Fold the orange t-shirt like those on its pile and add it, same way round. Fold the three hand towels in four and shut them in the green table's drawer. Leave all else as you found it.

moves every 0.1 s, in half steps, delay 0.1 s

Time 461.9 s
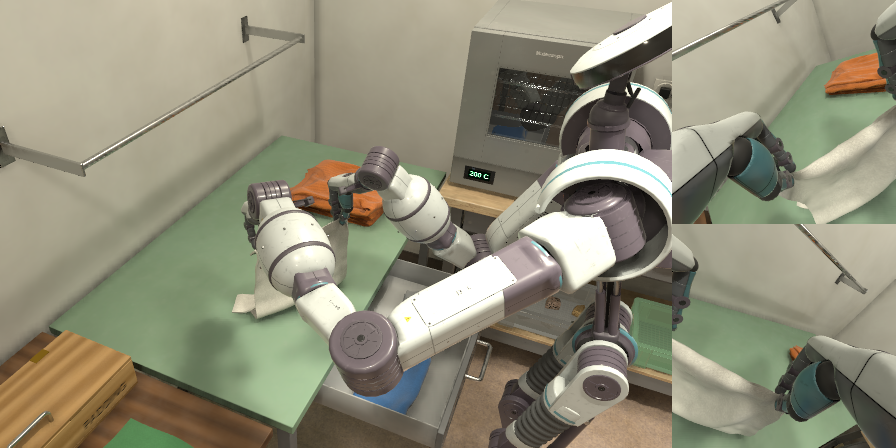C534 R504718578496600507451492587000t522547654i530566656m506563654e602744563 L452718548496600507549508413000t523455653i535437655m507440653e514681419

R487448531504502502500e465478491 L485448535503502503500
R486446533504504502500e461474494 L484446539504502502500
R487444536504504502500e460472496 L483442540504504502500
R487442536504502502500e461470499 L482442542
R487444536504502502500e462470503 L484442543503502503500
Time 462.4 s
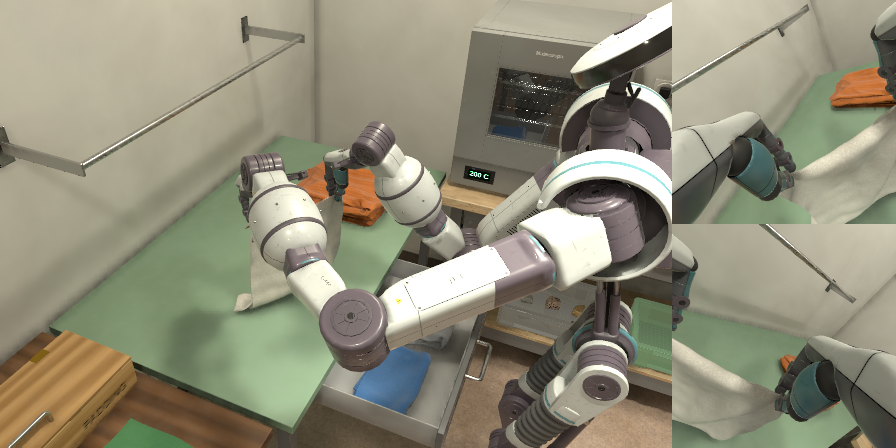C534 R501705585495599510453489587000t522547654i530566656m506563654e592737561 L448705557495599510547511413000t523455653i535437655m507440653e510676429

R485444539504504502500e462468508 L483442545504502502500
R485444539504504502500e462466512 L481446544504504502500
R484446539504502502500e464466517 L480448546
R483452540504504502500e467468521 L482454549503504503500
R484458543 L482458549
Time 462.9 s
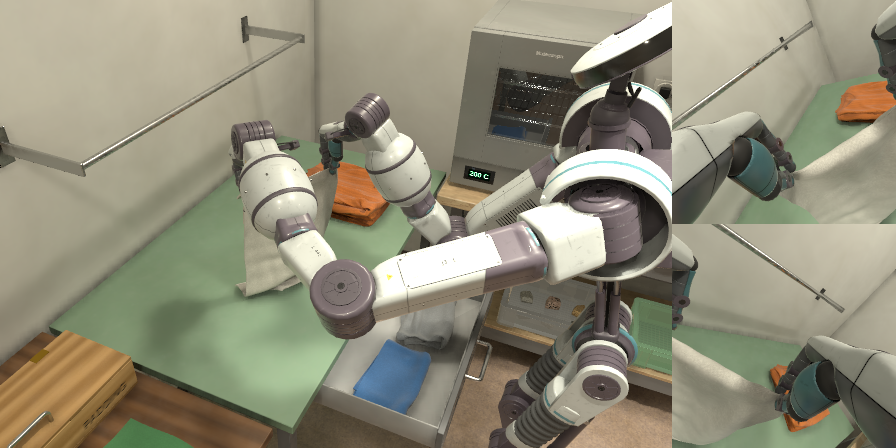C534 R497688597494599512455486588000t522547654i530566656m506563654e581728563 L442688570494599513544514412000t523455653i535437655m507440653e505670442

R484460543503502503500 L480458548502502501500
R484464543503502503500 L481462550502502501500
R482468542502504501500e480472537 L481468550501504503500
R482470542e481470544 L480470548
R484472543502502501500e485474541 L480472546501502503500
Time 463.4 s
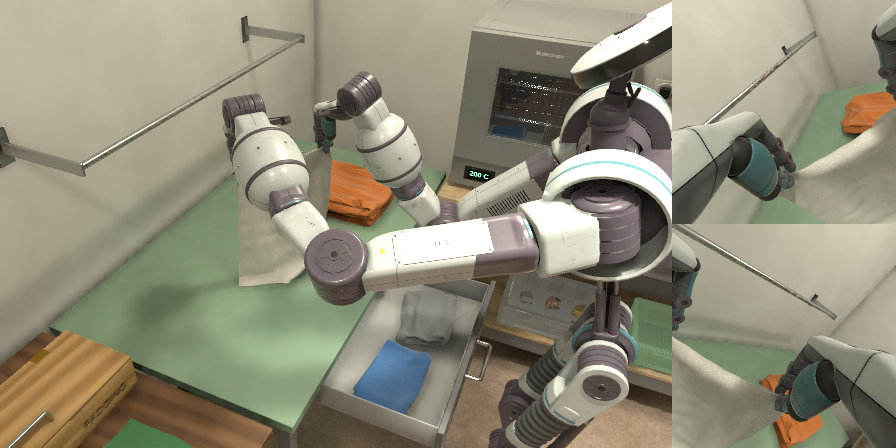C534 R492678608494599515458484589000t522547654i530566656m506563654e574720570 L437678583494599515542516410000t523455653i535437655m507440653e502664457

R485476539501502503500e489476537 L483476545502502501500
R486478538501504503500e491478537 L485478541502502501500
R486478533e491478537 L484478539501502503500
R487484531e493480536 L485486535501502503500
R488488528500502500500e496484531 L488488534
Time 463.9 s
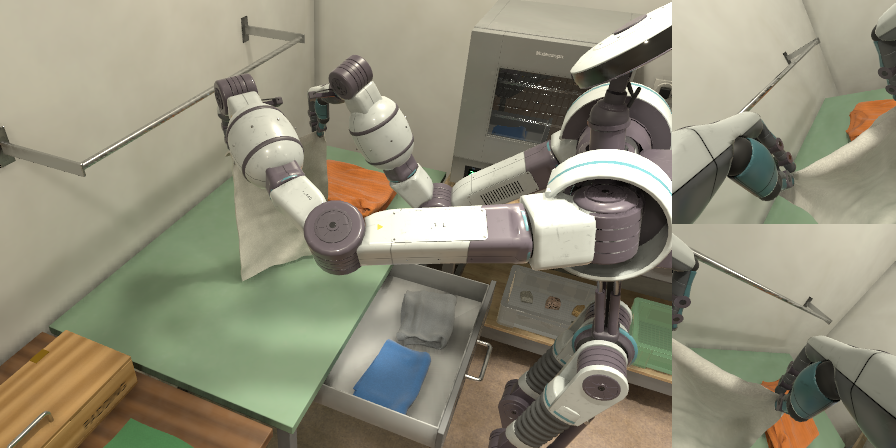C534 R488672619493599516461483590000t522547654i530566656m506563654e571713581 L432672595493599516539517410000t523455653i535437655m507440653e502658471

R492486525e497484527 L488486528500502500500
R496494514e499492517 L494492515
L498498504
hold
R499496497
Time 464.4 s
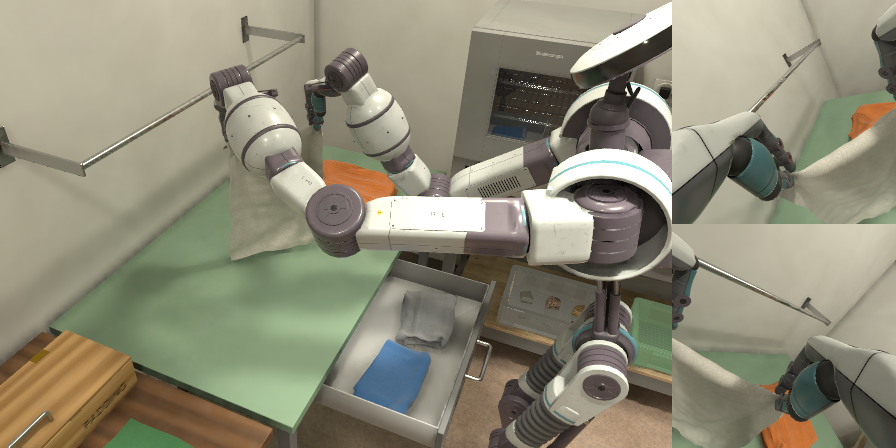C534 R486670624494599515461483591000t522547654i530566656m506563654e570710587 L430670601494599515538517409000t523455653i535437655m507440653e502655479

hold
hold
R500502504 L501502503
L501502503
R499500502
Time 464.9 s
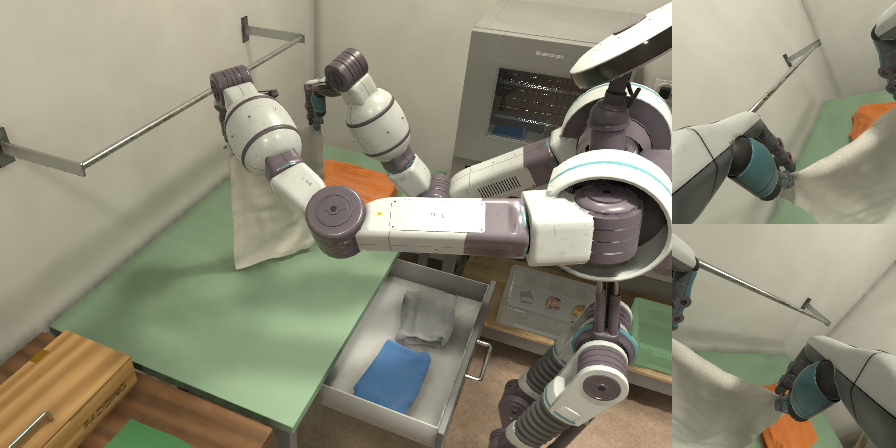C534 R486670624494599516461483591000t522547654i530566656m506563654e570710587 L430670600494599516538517409000t523455653i535437655m507440653e502655479

L500500500
hold
hold
hold
hold
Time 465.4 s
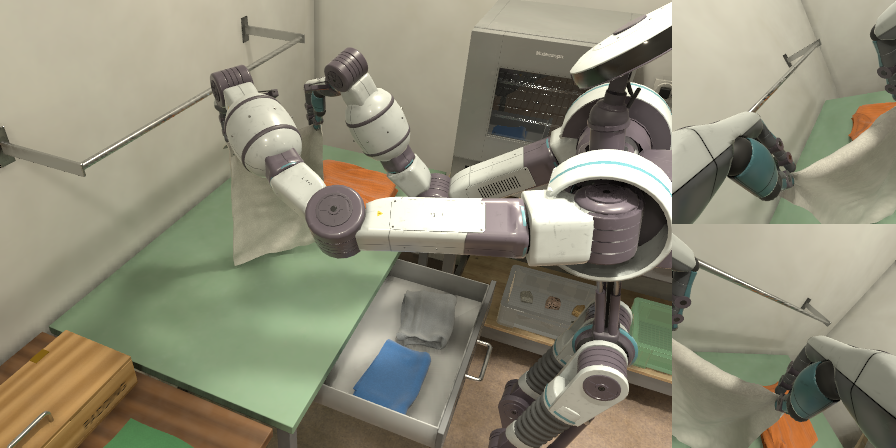C534 R486670624494599516461483591000t522547654i530566656m506563654e570710587 L430670601493599516538517409000t523455653i535437655m507440653e502655479

hold
hold
hold
hold
hold
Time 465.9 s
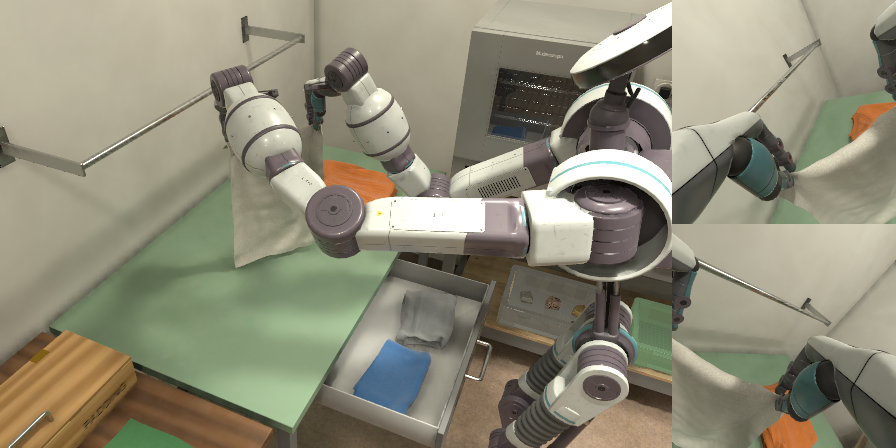C534 R486670624494599516461483591000t522547654i530566656m506563654e570710587 L430670601493599516538517409000t523455653i535437655m507440653e502655479

hold
hold
hold
hold
hold
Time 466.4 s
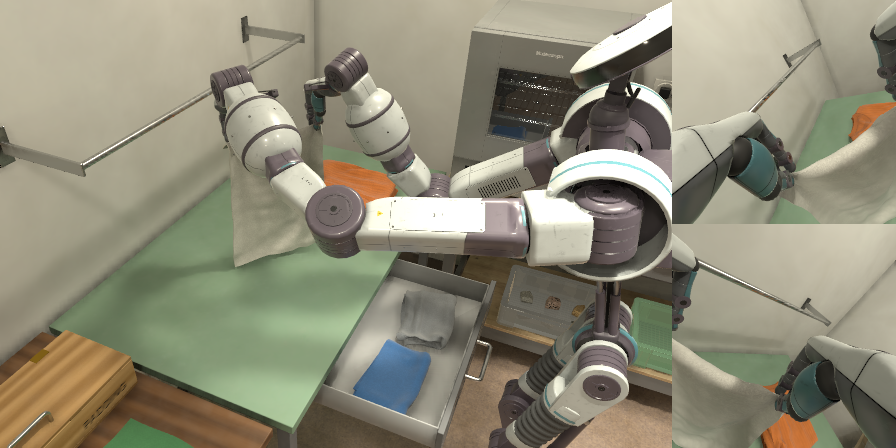C534 R486670624494599516461483591000t522547654i530566656m506563654e570710587 L430670601493599516538517409000t523455653i535437655m507440653e502655479

hold
hold
hold
hold
hold
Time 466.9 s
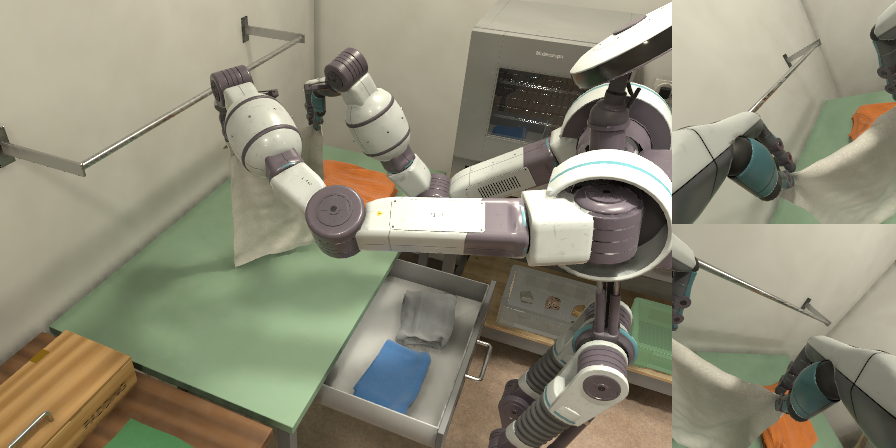C534 R486670624494599516461483591000t522547654i530566656m506563654e570710587 L430670601493599516538517409000t523455653i535437655m507440653e502655479

hold
hold
hold
hold
hold
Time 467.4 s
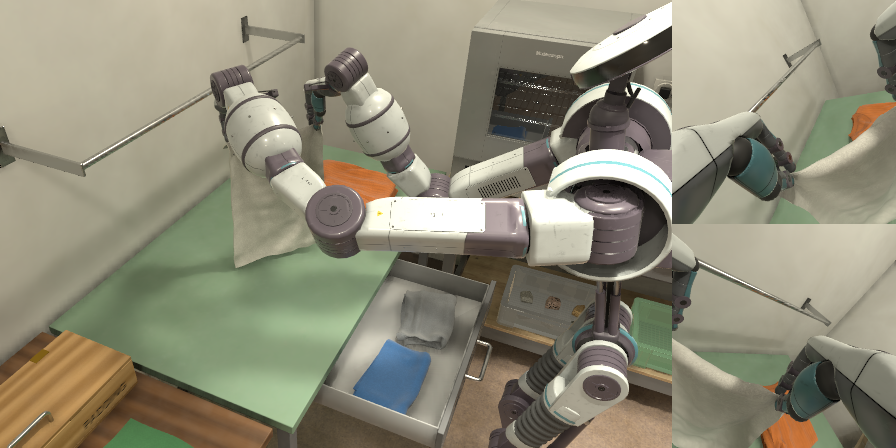C534 R486670624494599516461483591000t522547654i530566656m506563654e570710587 L430670601493599516538517409000t523455653i535437655m507440653e502655479

hold
hold
hold
R503488493e494496484 L503488493
R506478485e485492468 L506478485
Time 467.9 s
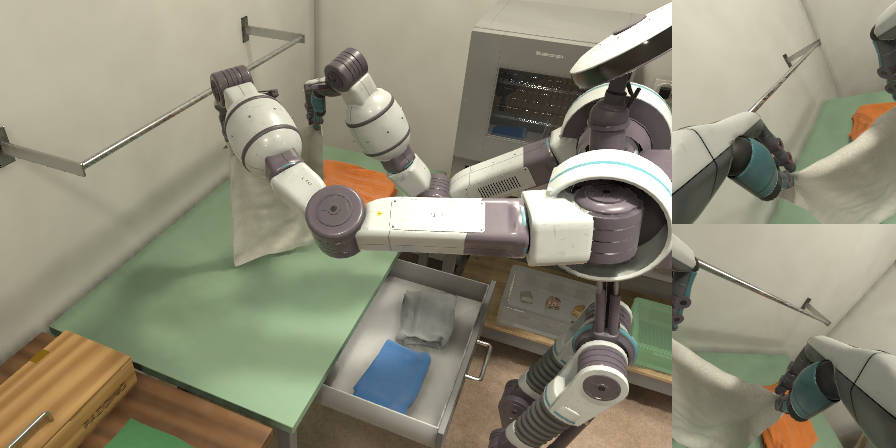C534 R486670624494599516461483591000t522547654i530566656m506563654e570710587 L430670601494599516538517409000t523455653i535437655m507440653e502655479

R509478478e487494460 L509478478
R511492474e493504460 L511492474
R513506471e499514462 L513506471
R513514471e504518465 L511514468
R512520466e510522465 L512522466
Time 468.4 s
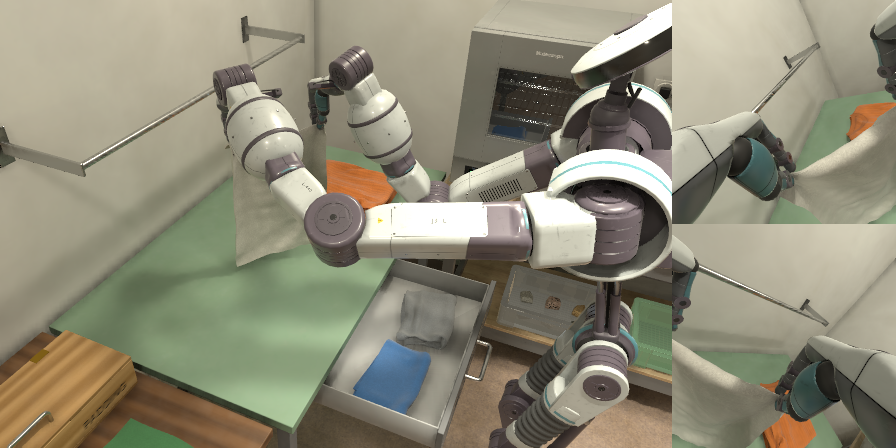C534 R489667618493599515461483591000t522547654i530566656m506563654e568710577 L433668594493599516538517409000t523455653i535437655m507440653e501655472

R515522465e512522466 L515520465
R516524463e515526465 L516524463
R516528463e516528468 L516528463
R516530463e517528470 L513530464
R516532463e521528472 L515532465
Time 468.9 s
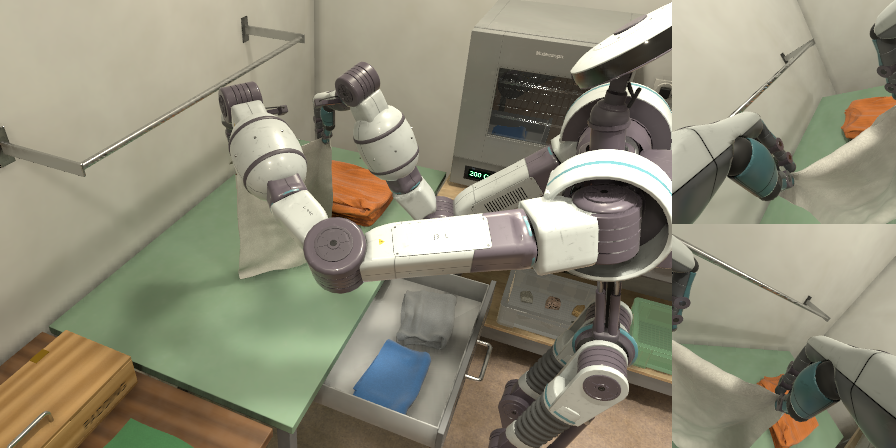C534 R493674608493598516461483591000t522547654i530566656m506563654e571716568 L437674585493598516538517409000t523455653i535437655m507440653e502662460

R516536463 L516536463
R516534463 L516534461
R516538461 L517538460
R517538460 L517540460
R515538459 L516538461
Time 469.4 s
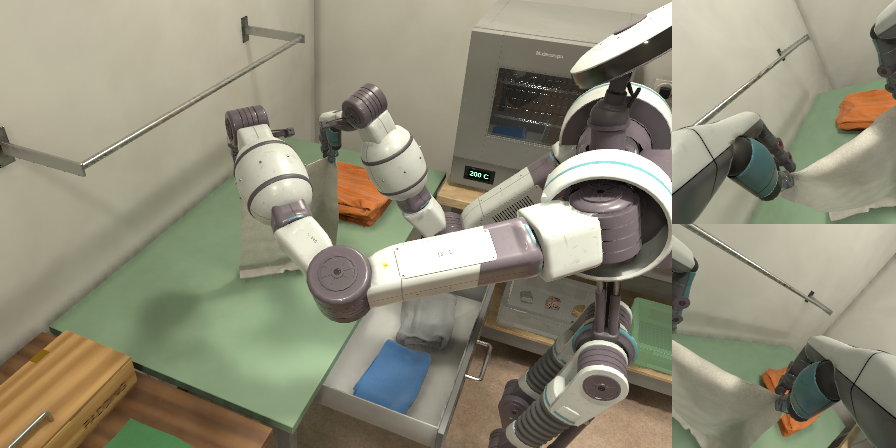C534 R497683598493598516461483591000t522547654i530566656m506563654e578725561 L441684575493598516538517409000t523455653i535437655m507440653e504668448

R516540461 L516540461
R516540461e532528481 L517540460
R516542461e533528484 L517542460
R516540461e533528484 L517540460
R517542460e534528482 L517542460e516514452
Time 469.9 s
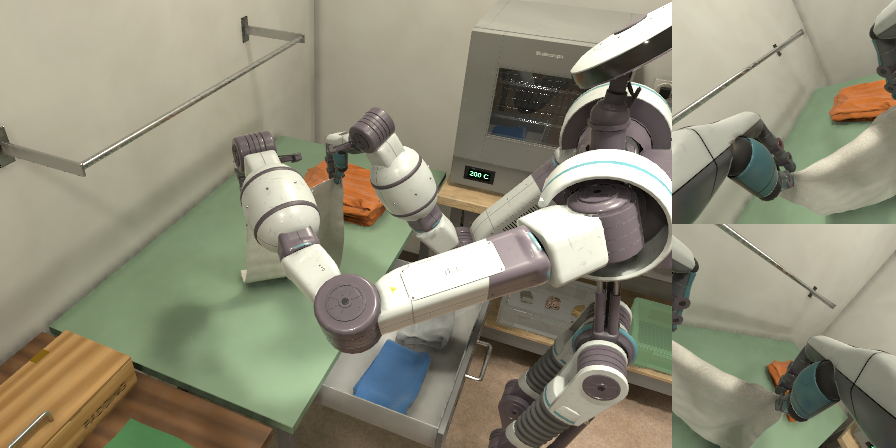C534 R501694588493598516461483591000t522547654i530566656m506563654e586732555 L446694564493598516538517409000t523455653i535437655m507440653e507675435

R517542460e533526484 L516542461e516512452
R516540461e532524485 L515540461
R516542463e534524486 L516542461
R516538463e533522488 L516538463
R516538463e533520488 L516538463
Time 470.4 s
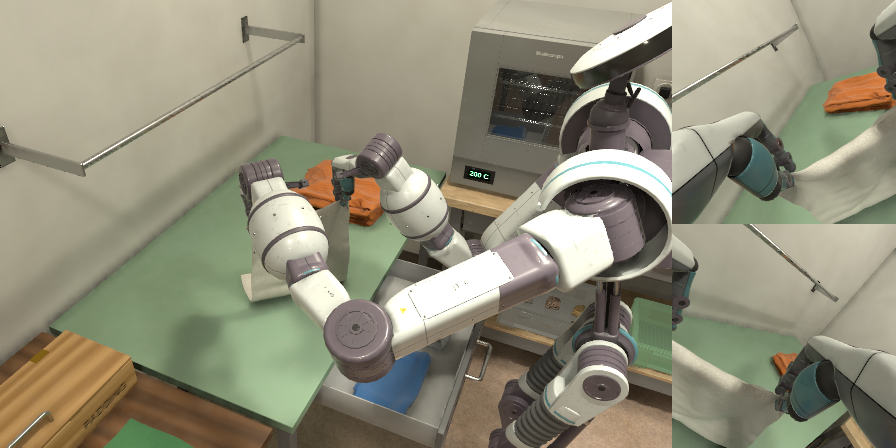C534 R505704578493598516461483591000t522547654i530566656m506563654e595740550 L450704555493599516538517409000t523455653i535437655m507440653e512679423

R516540463e533520490 L516540463
R516538463e530520491 L515538465
R515536465e530518491 L515538465
R513536469e528516490 L514536467
R511532468e527514494 L513532469
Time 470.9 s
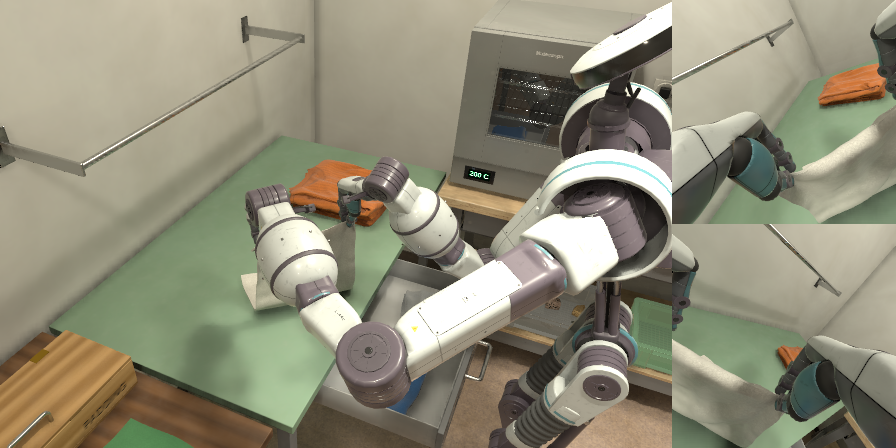C534 R510714568493598516461483591000t522547654i530566656m506563654e604745548 L454715545493599516538517409000t523455653i535437655m507440653e517682413

R513532469e527512494 L513532469
R513530471e525512493 L513530471
R512528472e522510494 L511528470
R512528472e522512494 L512530472
R510524476e518508494 L511524474
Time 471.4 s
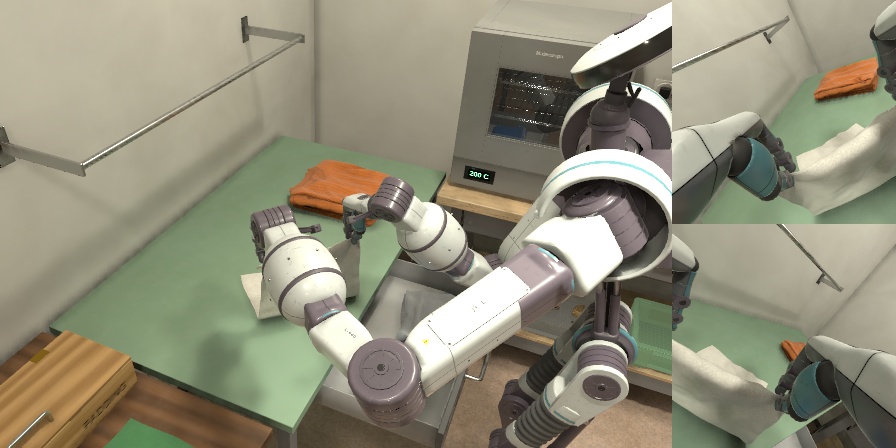C534 R513723560493598516461483591000t522547654i530566656m506563654e611748546 L458724536493599516538517409000t523455653i535437655m507440653e522683405

R510522476e518508493 L510522476
R509520478e518506494 L509522478
R509518480e513506495 L508518482
Re508504497 L505510489
R502506496
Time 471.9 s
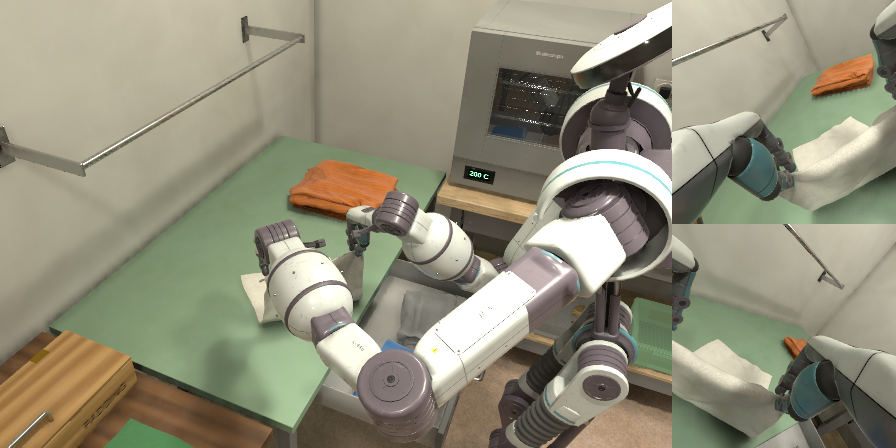C534 R516729554493598516461483591000t522547654i530566656m506563654e616750545 L460729530493599516538517409000t523455653i535437655m507440653e526683399

hold
hold
hold
hold
hold
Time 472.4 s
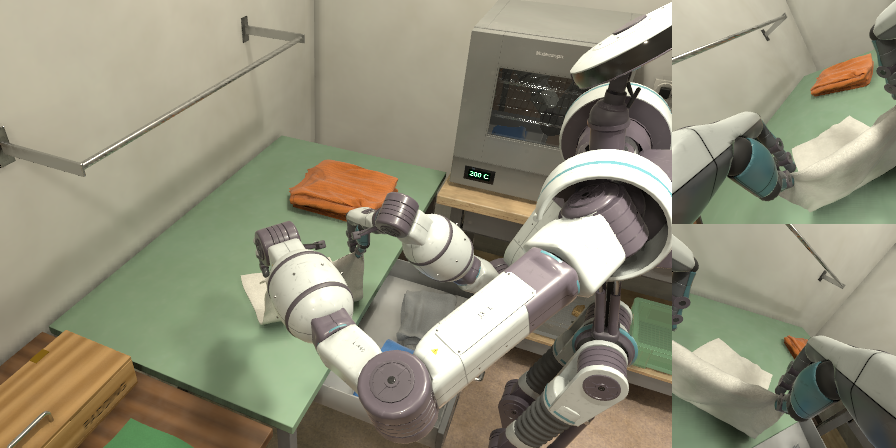C534 R516729554494599516461483591000t522547654i530566656m506563654e616751545 L460729530493599516538517409000t523455653i535437655m507440653e526684398

hold
hold
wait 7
R496502509e497500512 L496502509
R492504518e497500523 L492504518
R491508527e496500531 L490508528
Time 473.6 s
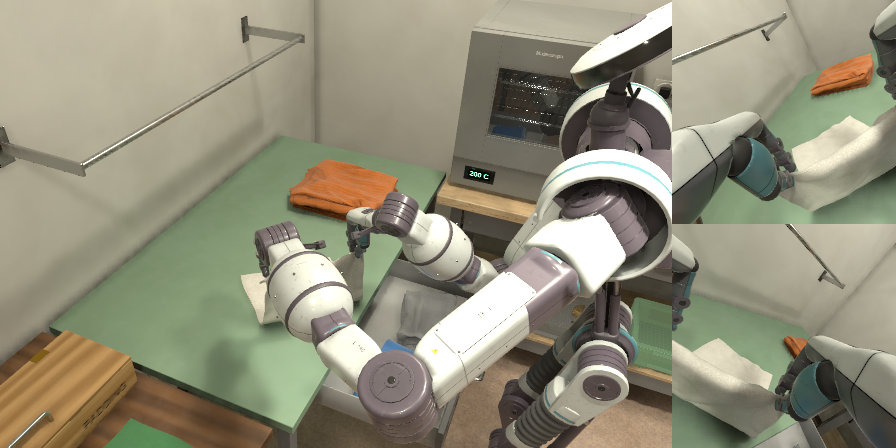C534 R515729554493598516461483591000t522547654i530566656m506563654e616751545 L460729531493599516538517409000t523455653i535437655m507440653e526684399

R489510530500502500500e494500534 L489508532
R487512531e494500539 L488512534500502500500
R487512531e493498543 L485510535
R486516533e496498546 L485514535
R487520536497502501500e498498551 L486522538
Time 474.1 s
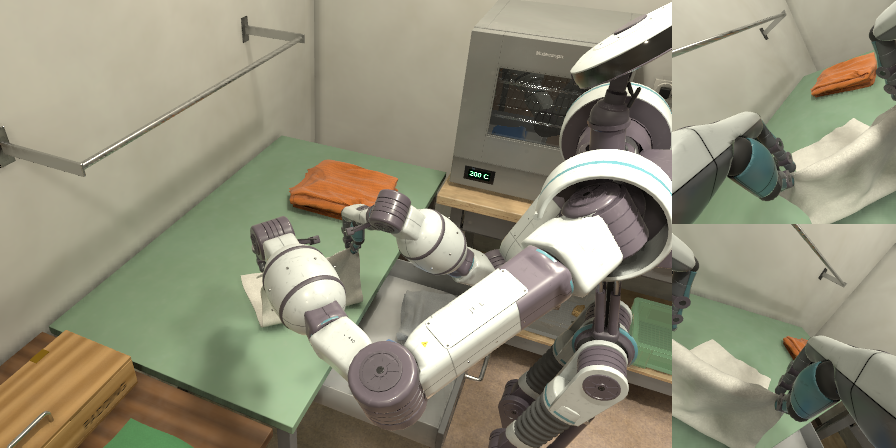C534 R513731561494598516462483591000t522547654i530566656m506563654e614750555 L457732538494599516537517409000t523455653i535437655m507440653e523687407

R485524539e497496558 L485526541498502499500
R485530539498502499500e498496560 L482530542
R483532540496500498500e500496556 L482534542497502501500
R483532540496500500500e504498541 L482534542497500501500
R484536539496502500500e510500524 L482534542497500501500
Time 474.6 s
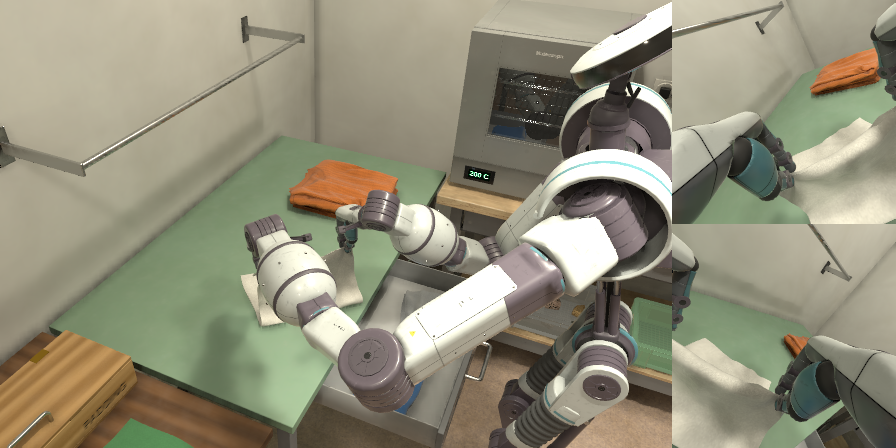C534 R509738571495599515463484592000t522547654i530566656m506563654e614750570 L453738549495599515537516408000t523455653i535437655m507440653e519691419

R484538537496502498500 L484536543496502498500
R485538539496502498500 L485536541
R486540538 L485540541496502500500
R486540538497502501500 L485542539496502500500
R485538535496502500500 L485538539
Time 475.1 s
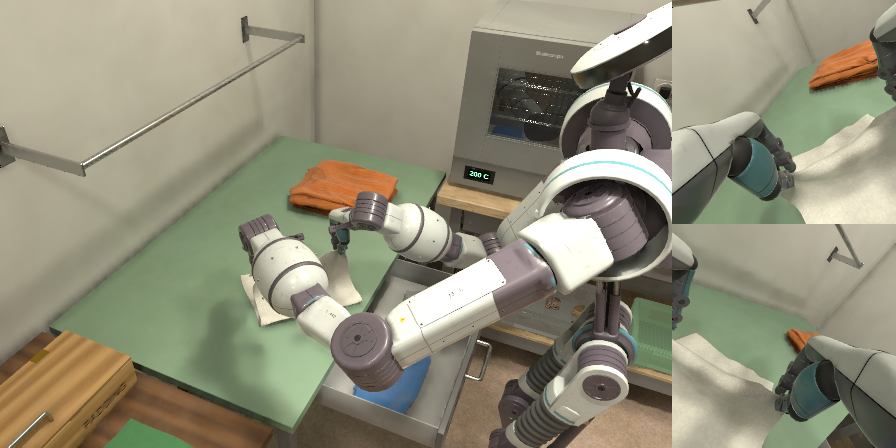C534 R504749582496599512465488593000t522547654i530566656m506563654e616750574 L448749561496599511535512407000t523455653i535437655m507440653e516695433

R486538533 L484538537497502501500
R487538531496502498500 L485538535496502500500
R489536532 L486536533496500500500
R487534529496500500500 L487534531496500500500
R489532526496500500500e505500515 L489532530496502498500
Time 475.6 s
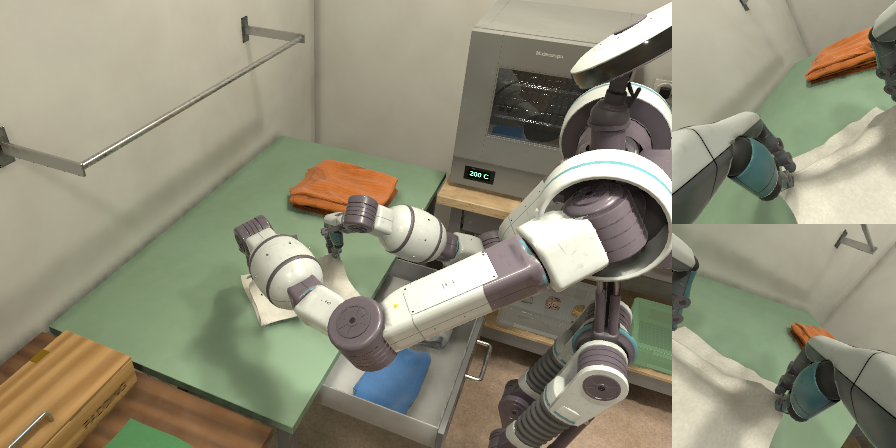C534 R501759591498600508466492594000t522547654i530566656m506563654e617750576 L444759570497600508534508406000t523455653i535437655m507440653e515698448

R490528524496502500500 L488528528496502498500
R491526522 L490526524496500500500
R492526518496500498500 L491524520
R493522517 L492520518497500501500
R494516515497500501500 L494518515
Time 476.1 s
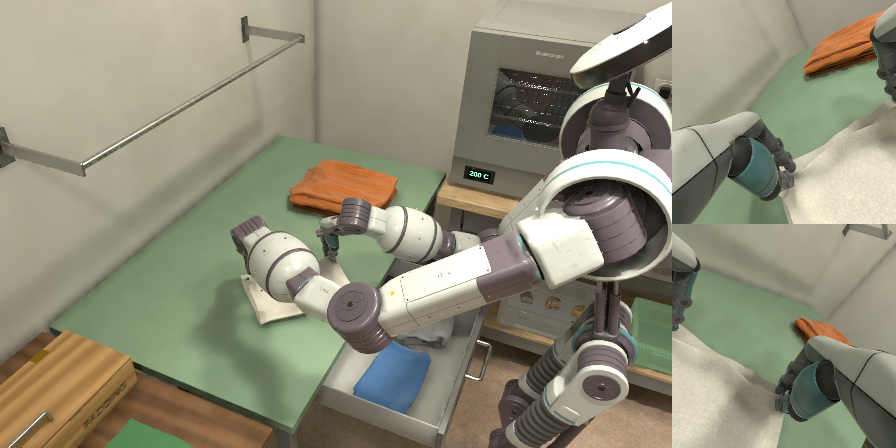C534 R498766597499600505467495594000t522547654i530566656m506563654e617750578 L441767577499600505533505406000t523455653i535437655m507440653e515700460

R497510507 L498510510498500499500
L499504502
R500500500500500500500
hold
R500500500
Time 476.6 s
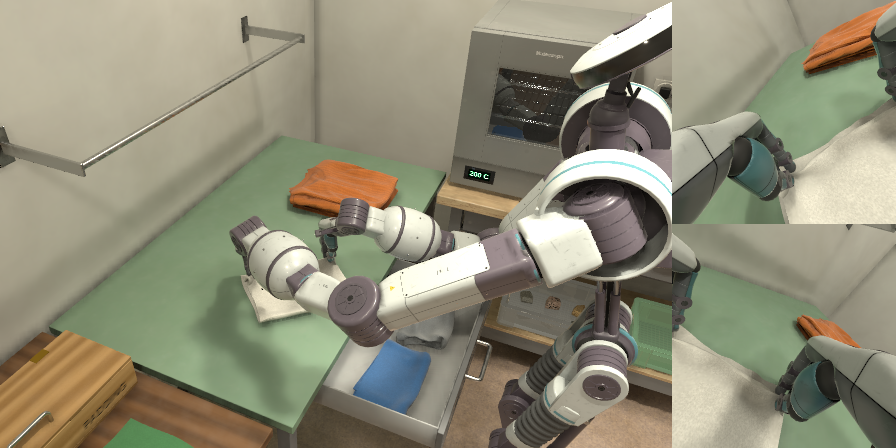C534 R497769599499600503467496594000t522547654i530566656m506563654e617750579 L440770579499600503533503406000t523455653i535437655m507440653e515700464

hold
hold
L498498499
hold
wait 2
R498506504498500499500 L498506506498502499500
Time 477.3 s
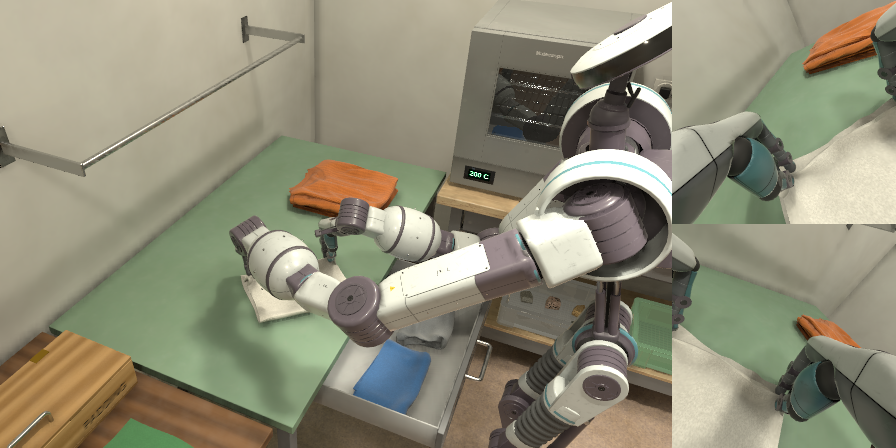C534 R497769599499600503467496594000t522547654i530566656m506563654e617750579 L440769579499600503533503406000t523455653i535437655m507440653e515700464

R497510507496500498500 L496510509
R495514511496500498500 L496514514496500498500
R497516512496500498500 L495514513494500499500
R497516512496500498500 L495514513
R495514511496500498500 L497514512496500498500
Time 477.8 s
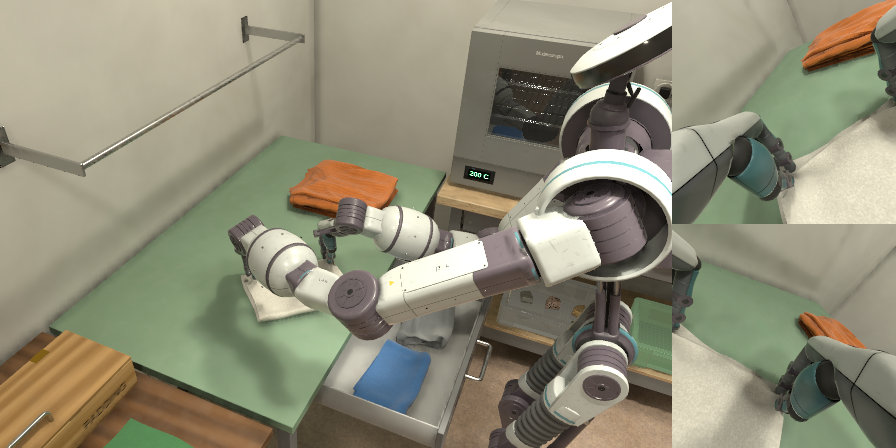C534 R497772601500600501467499594000t522547654i530566656m506563654e617749579 L439772581500600500533500405000t523455653i535437655m507440653e515699469

R497512507 L499512508
R498508506497500501500 L497508507497500501500
hold
R499504502
hold
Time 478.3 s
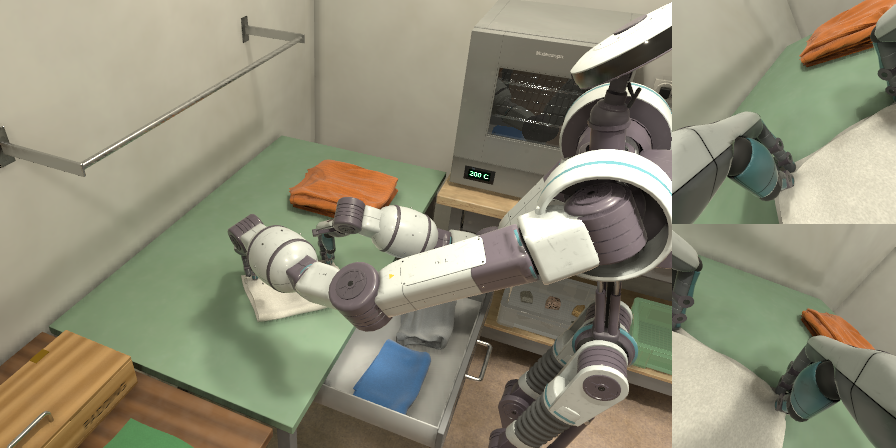C534 R496775603500600498467502594000t522546654i530566656m506563654e617749579 L439775583500600498533498405000t523455653i535437655m507440653e515699474

hold
hold
R500500500
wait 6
L499500502
R499500502t502524491i500486494m500497498 L498500504t501478492i495514494m499501499
R498500506t500500498i500510500m499516501 L498500506t499501499i496493500m499484502
R496502509t500474500i500531500m500535502 L497502507t498527501i497469501m499463502
